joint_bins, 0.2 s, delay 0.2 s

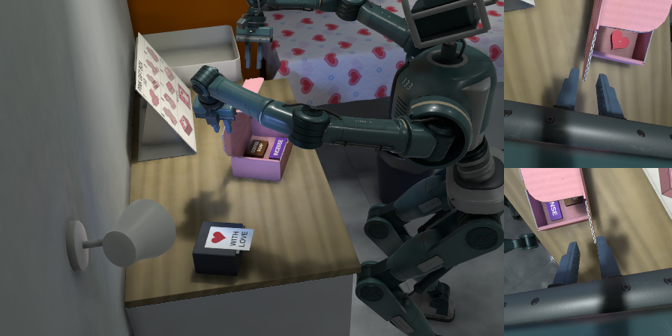R joints 110 24 -105 47 -53 90 -67, 608 -173 239, 0 35 -94, 100 0 0, 25. L joints 105 25 -99 49 -58 88 -65, 609 161 212, -1 -38 -93, -100 -1 1, 25. Torso joints 275. Base. Camera 116 1440 1102, 25 -76 -60, -96 -26 -7

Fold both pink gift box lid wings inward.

128 128 128 128 128 128 128 58 128 128 128 128 128 128 128 58 128 128 128 128
